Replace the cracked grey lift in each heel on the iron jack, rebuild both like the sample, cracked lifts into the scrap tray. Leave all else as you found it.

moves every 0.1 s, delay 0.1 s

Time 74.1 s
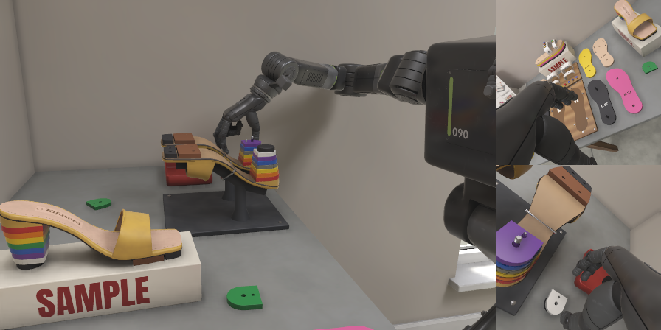C516 R497557505500600500402500478054t515512625i524581625m507582625r490540566l478539560e576522564 L569509346500600500594500533096t515512623i521394624m504394625r487393622l472396602e631501298

R509454470
R511463462
R513475457
R512492461
R509507470
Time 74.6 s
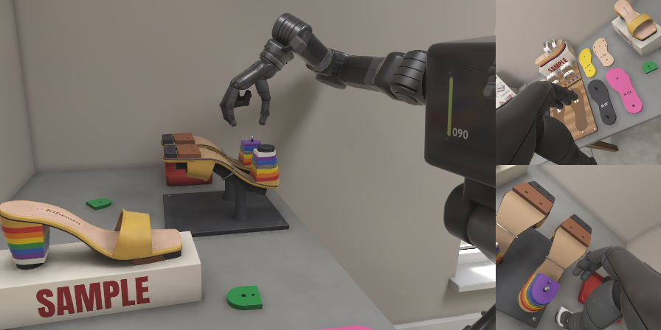C516 R502541486500600500403500478054t515512625i524581625m507582625r490540566l478539560e562514560 L569509346500600500594500533096t515512623i521394624m504394625r487393622l472396602e631501298

R505516483
R502519494t500503500i500497500m500497500
R500520500t500505500i500495500m500495500
R500518500t500505500i500495500m500495500
R500510500t500505500i500495500m500495500
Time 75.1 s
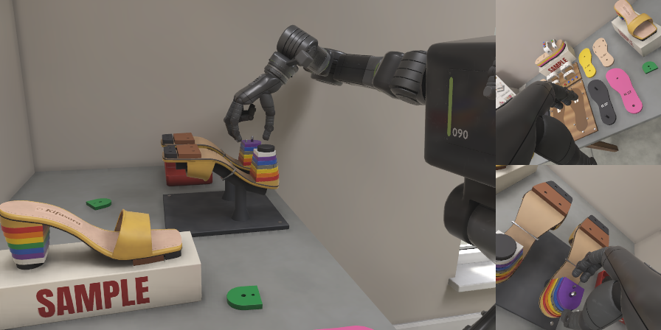C516 R504550482500600500402500478046t515516625i524577625m506577625r490540566l478539560e561514559 L569509346500600500594500533096t515512623i521394624m504394625r487393622l472396602e631501298

Rt500504500i500495500m500495500
R500500500t500504500i500495500m500495500
Rt500499500i499500500m500495500
Rt500504499i499499500m500499499
Rt501509498i499497499m500497498r500500498l501500498
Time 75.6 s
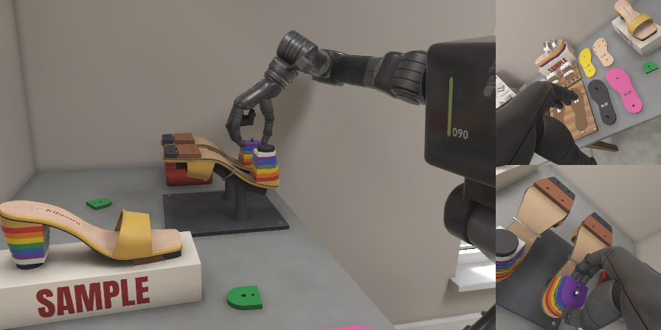C516 R504551482500600500403500478041t515518625i524574626m507573626r490540566l478539560e561514559 L569509346500600500594500533096t515512623i521394624m504394625r487393622l472396602e631501298

Rt501513498i500494499m500496498r500500497
Rm500495499r500500497l501501497
Ri500494499m499494499r500500497
Rr500500497l501500497
Rr500500497l500500498
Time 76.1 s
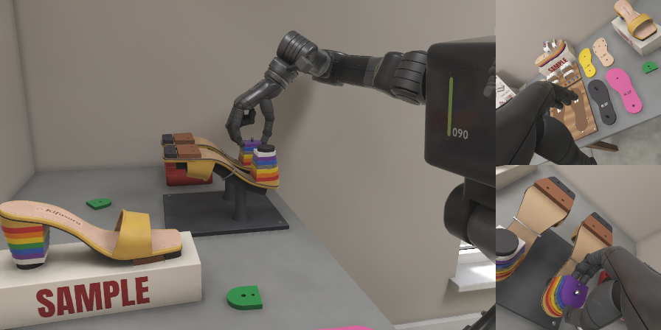C516 R504551482500600500403500478038t515520624i524573625m506573625r490540562l479540556e561514559 L569509346500600500594500533096t515512623i521394624m504394625r487393622l472396602e631501298

hold
Rt500511498r500500497l500500498
hold
R501494500r500501498l500501498
R501483500
R500475502
